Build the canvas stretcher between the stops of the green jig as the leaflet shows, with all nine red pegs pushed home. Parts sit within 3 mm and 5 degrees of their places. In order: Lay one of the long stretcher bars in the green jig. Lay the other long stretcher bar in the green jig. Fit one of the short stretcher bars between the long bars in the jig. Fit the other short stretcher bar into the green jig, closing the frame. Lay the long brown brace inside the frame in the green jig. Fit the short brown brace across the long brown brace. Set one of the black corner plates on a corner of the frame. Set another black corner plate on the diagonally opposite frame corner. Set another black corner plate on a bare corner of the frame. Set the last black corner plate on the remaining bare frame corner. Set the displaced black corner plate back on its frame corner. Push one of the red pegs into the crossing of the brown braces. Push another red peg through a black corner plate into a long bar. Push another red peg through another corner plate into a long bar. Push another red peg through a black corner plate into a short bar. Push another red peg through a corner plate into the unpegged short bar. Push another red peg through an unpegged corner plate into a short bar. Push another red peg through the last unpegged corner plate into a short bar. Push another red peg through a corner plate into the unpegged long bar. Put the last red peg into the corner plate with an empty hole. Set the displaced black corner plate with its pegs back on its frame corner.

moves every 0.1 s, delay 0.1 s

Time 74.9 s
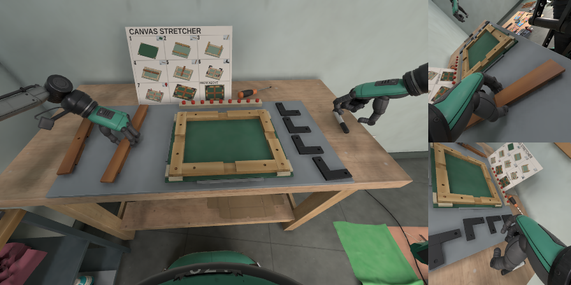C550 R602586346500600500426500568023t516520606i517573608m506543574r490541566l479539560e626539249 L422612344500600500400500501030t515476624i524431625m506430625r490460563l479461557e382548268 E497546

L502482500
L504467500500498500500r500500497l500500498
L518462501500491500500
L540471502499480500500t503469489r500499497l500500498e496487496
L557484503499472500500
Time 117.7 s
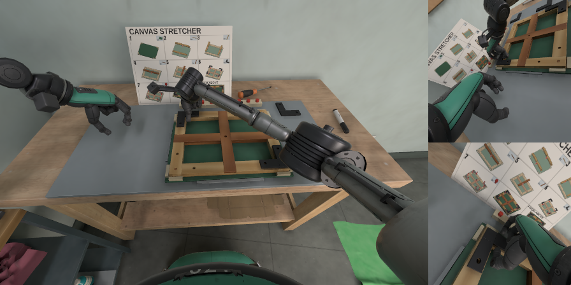C550 R475610378495600499493500600024t516520606i516573608m506543568r490541559l478540553e548568302 L426588340500600500433500426041t515482624i524426625m506425626r490460566l479461559e373535249 E497546

R500496499t500501500m500500505
R500491499r500500502l500500502
R508485501500504500500r500500502l500500502
R522480504500510500500m500500501
R538482506499518499500
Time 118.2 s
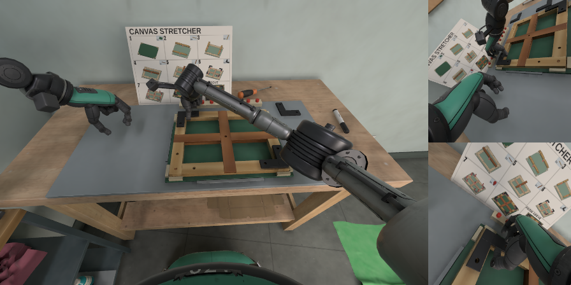C550 R478605379495600500497500600023t516521606i516574608m506543574r490540566l478539558e550567302 L427588340500600500433500426041t515482624i524426625m506425626r490460566l479461559e373535249 E497546

R553491508499524499500l500500501
R561498509499528499500e525500499
R564500510499530499500e523498499
R564500510499530499500e519498499
R564501510499530498500e516499499
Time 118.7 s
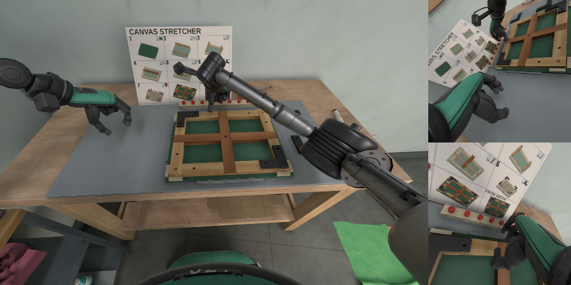C550 R507602383495600501543501590023t516521606i516574608m506543574r490540566l478539559e562567302 L426589341500600500433500426041t515482624i524426625m506425626r490460566l479461559e373535249 E497546

R564501510499530498500e514497500
R563500511499529499500e511495501
R564499511499530499500e508493501
R564500510499530498500e505491502
R563499510499529498500e502488504
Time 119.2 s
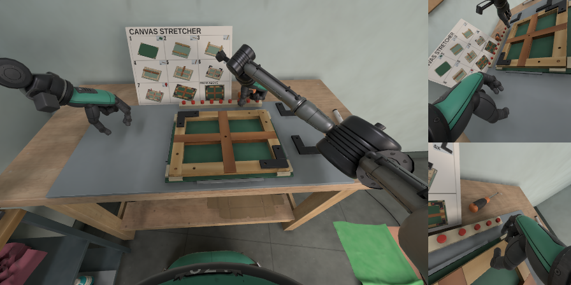C550 R541602388497600501584501555023t516521606i516574608m506543574r490540566l478539559e568564302 L426588340500600500433500426041t515482624i524426625m506425626r490460566l479461559e373535249 E497546

R562499510499529499500e498484506
R557504509500527499500e492483507
R548511508500523498500e485483507
R533518505500516498500e481486507
R516522502500508499500
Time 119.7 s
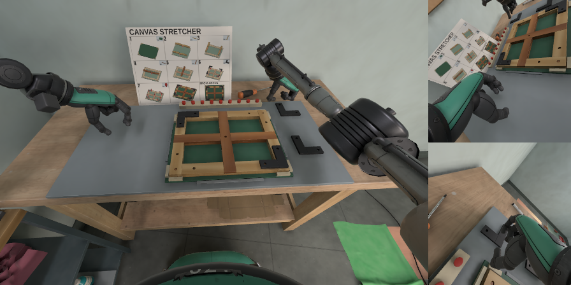C550 R571605393499600500600500510023t516521606i516574608m506543574r490540566l478539559e562556306 L426589340500600500433500426041t515482624i524426625m506425626r490460566l479461559e373535249 E497546

R505517501
R501509500
hold
R500500500
hold
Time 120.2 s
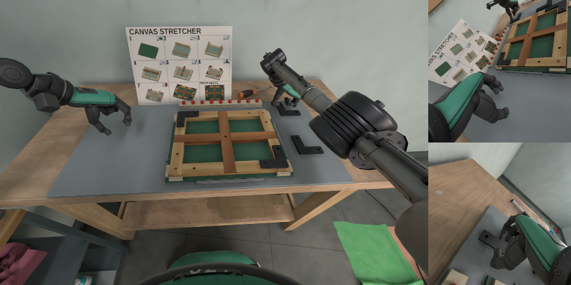C550 R573611393500600501600500506023t516521606i516574608m506543574r490540566l478539559e560556306 L426589340500600500433500426041t515482624i524426625m506425626r490460566l479461559e373535249 E497546

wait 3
R500505500
R500511500499501500500
R500513500
R499510500
R500506500
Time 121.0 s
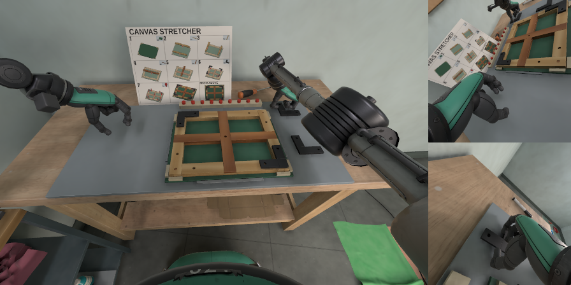C550 R573615393500600500600500505023t516521606i516574608m506543574r490540566l478539559e554554307 L427589340500600500433500426041t515482624i524426625m506425626r490460566l479461559e373535249 E497546

hold
hold
hold
Rt501505500i501495500
hold
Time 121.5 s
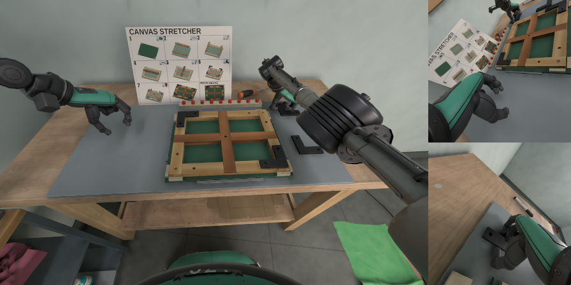C550 R573616393500600500600500505023t516521606i516573608m506543574r490540566l478539559e553553307 L426589340500600500433500426041t515482624i524426625m506425626r490460566l479461559e373535249 E497546

Ri501495500
Ri500495500
Rt500501500i500495500
Rt500502500i500495500
Rt500499500i500499500
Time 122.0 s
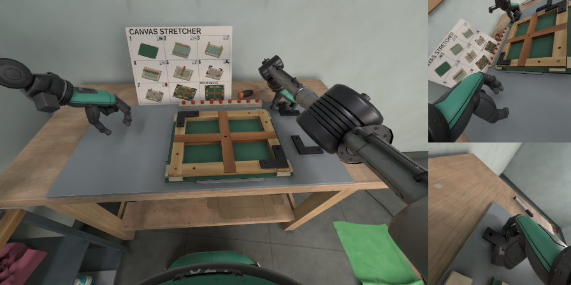C550 R573616393500600500600500505014t517526606i517565608m506543574r490540566l478539559e553553307 L426589340500600500433500426041t515482624i524426625m506425626r490460566l479461559e373535249 E497546

Rt500502499i500497498m500500498r500500499l501500499
Rt500506498i501494497m500500497r500500497l501500497
Rt500507498m500500497
R500497500t501507498i502492497m500500497r500500497
R500492500t501508497m500500497r500500497l500500498
R500483500500497500500m500500497r500500497l500500498
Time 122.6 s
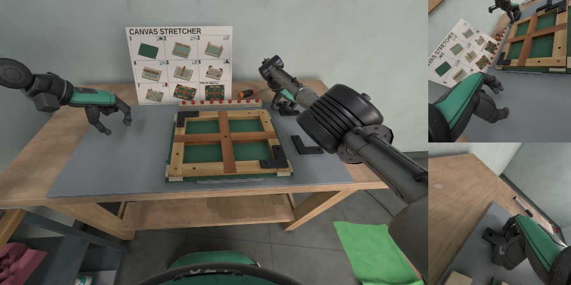C550 R573616393500600500600500505013t517527607i518565608m506543571r490540563l479539557e553553307 L426589340500600500433500426041t515482624i524426625m506425626r490460566l479461559e373535249 E497546

R498475498500492501500i501491496m500500497r500500497l500501498
R497471496500487501500t500507497m500500497r500500497l501501498
R494476495500477500500
R491484493500468500500m500500497r500501498l500501498
R490491492500463500500
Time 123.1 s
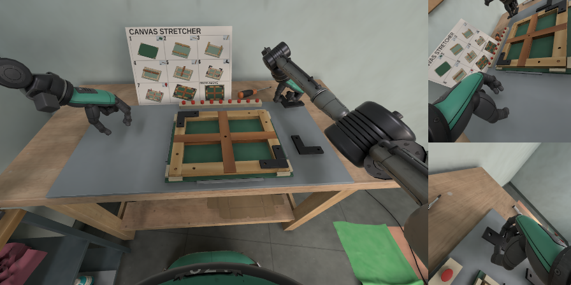C550 R571604392500600500595500531013t518527607i518565608m506543566r491540559l479541553e576563301 L426589340500600500433500426041t515482624i524426625m506425626r490460566l479461559e373535249 E497546

R490495492500463500500e540509479
R489498492500463501500m500501498r499501499l500501498
R489499493500463501500
R489498493500463501500
R489499493500463501500m500501500r500501499
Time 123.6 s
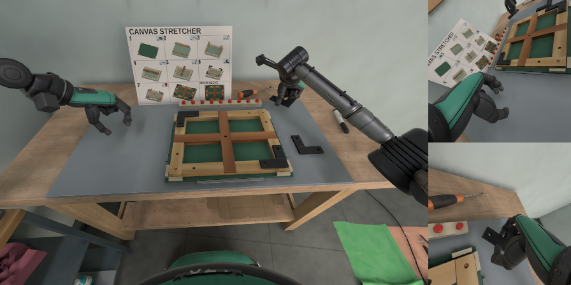C550 R566602388501600500554500584013t518527607i518565608m506544563r490541557l478542551e593566290 L426588340500600500433500426041t515482624i524426625m506425626r490460566l479461559e373535249 E497546

R489500493501463501500
R490499494501463501500
R490499494500463501500
R490499494500463501500e511494493
R490499494500463501500
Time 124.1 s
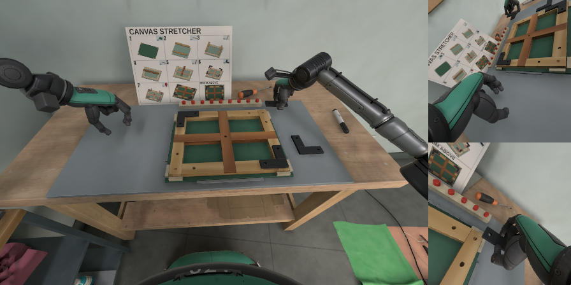C550 R561602384501600500489500599014t518527607i518565608m506545563r490542556l478542551e602565284 L426588340500600500433500426041t515482624i524426625m506425626r490460566l479461559e373535249 E497546

R490499494500463501500
R490499494500463501500
R490499494500463501500
R490499494500463501500
R490500493500463501500
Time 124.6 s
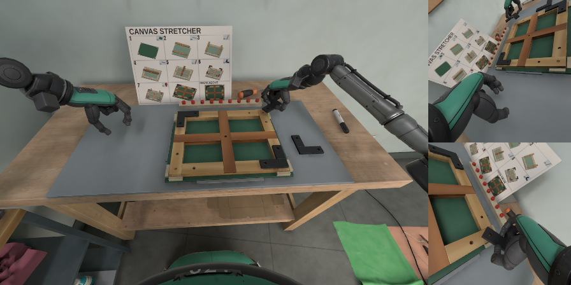C550 R555602380501600500429500570014t518527607i518565608m506545563r490542556l478542551e599564287 L426588340500600500433500426041t515482624i524426625m506425626r490460566l479461559e373535249 E497546

R490501493500463500500
R490502494501463500500
R491503494501466500500
R493505494500471500500
R495509496500479499500
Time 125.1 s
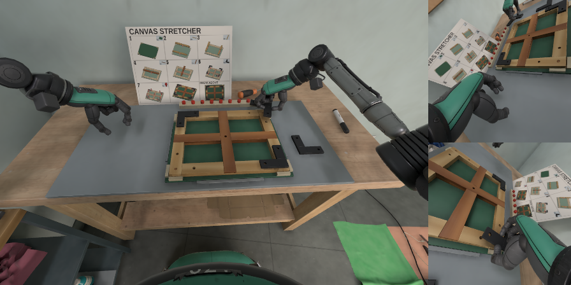C550 R550603377500600501401500513014t518527607i518565608m506545563r490542556l478542551e587562296 L426588340500600500433500426041t515482624i524426625m506425626r490460566l479461559e373535249 E497546

R496512497500486499500
R498508498500493500500
hold
hold
hold
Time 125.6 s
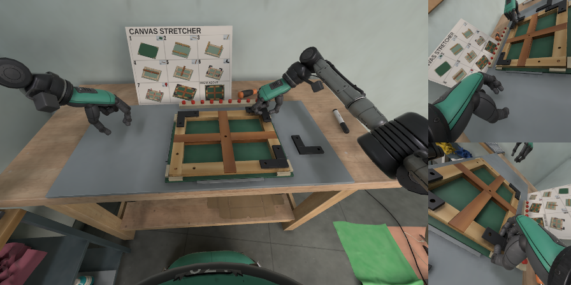C550 R549607376500600501400500495014t518527607i518565608m506545563r490542556l478542551e583561298 L426588340500600500433500426041t515482624i524426625m506425626r490460566l479461559e373535249 E497546

R500500500
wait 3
R501502499500499498500
R501505499500499497500
R501506499
R501505500
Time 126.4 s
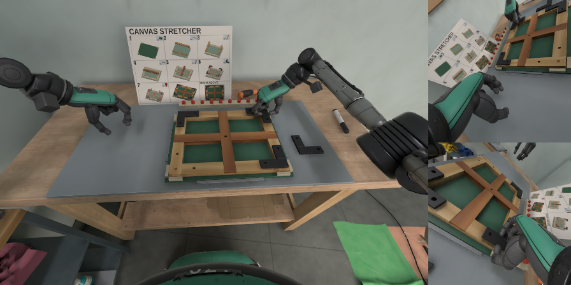C550 R549609375503600500400503494014t518527607i518565608m506545563r490542556l478542551e583561299 L426588340500600500433500426041t515482624i524426625m506425626r490460566l479461559e373535249 E497546

R501503500
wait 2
Rt500504498i501496498
Rt500499500i500499500
Ri500501500
Rt500498500i500502500
Rt500497500i500503500
Rt500497500i500503500
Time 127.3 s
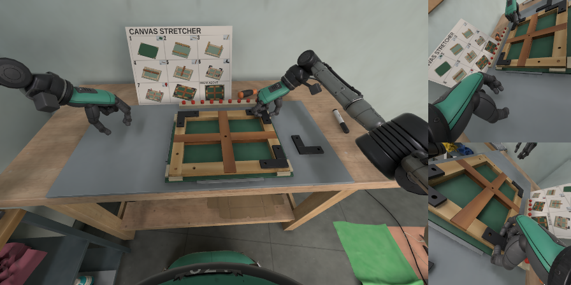C550 R549610375503600500400503494016t518525607i518567608m506545563r490542556l478542551e583562299 L426588340500600500433500426041t515482624i524426625m506425626r490460566l479461559e373535249 E497546

Rt499495500i499506500m500499504r500500503l500498503
Rm500499506r500499504l500499503
Rm500500506r500497505l501498506
Rm500500506r500499505l500499503
R500497500m500499505r500500504
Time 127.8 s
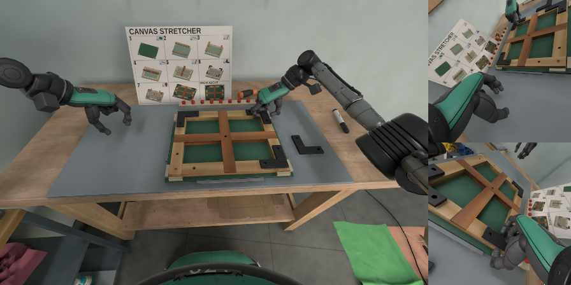C550 R549610375503600500400503494024t517520607i517573608m506544568r490541560l478541554e583562298 L426588340500600500433500426041t515482624i524426625m506425626r490460566l479461559e373535249 E497546

R500491500m500499504r500501503l500500502
R504484494r500500502
R512480485m500500501r500500502
R524483473l500500502e536501478
R534491462500500501500e546503467
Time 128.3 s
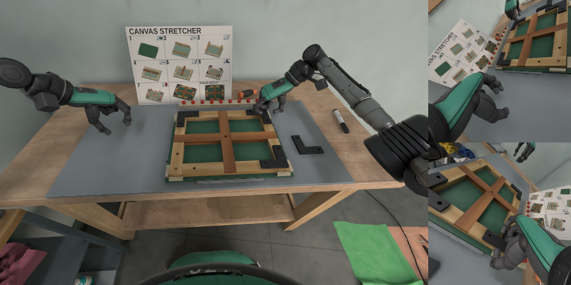C550 R553603371503600501400503494024t517520607i517573608m506543574r490540565l478540558e592562293 L427589340500600500433500426041t515482624i524426625m506425626r490460566l479461559e373535249 E497546

R539498455
R539501453499500502500l501499501
R535504458
R529513466
R519519478499499501500
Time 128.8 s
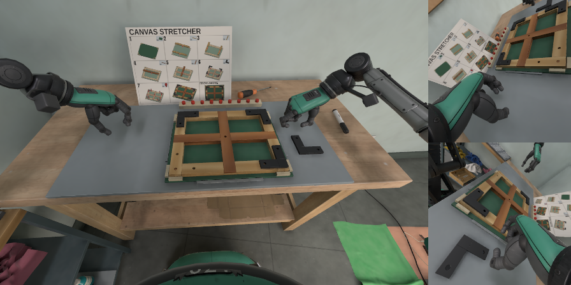C550 R571603349501600501400501494024t517520607i517573608m506543574r490540566l479539560e613562272 L426589341500600500433500426041t515482624i524426625m506425626r490460566l479461559e373535249 E497546

R510522489
R503518497
R501509499
hold
hold
